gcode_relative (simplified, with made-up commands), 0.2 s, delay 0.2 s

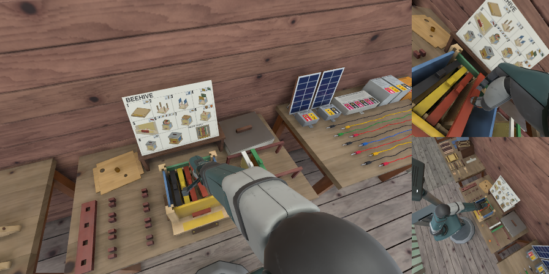R 45 553 205, 1 0 -100, -2 100 0, 9, tips 15 28 124, 16 60 125, 6 45 63. Base. Head 70 53. Camera -34 243 873, 21 57 -80, 94 -35 0

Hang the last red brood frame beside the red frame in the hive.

G91 G1 X0.0 Y-0.6 Z-3.0 A-0.2 B0.4 C-0.4 S0.0
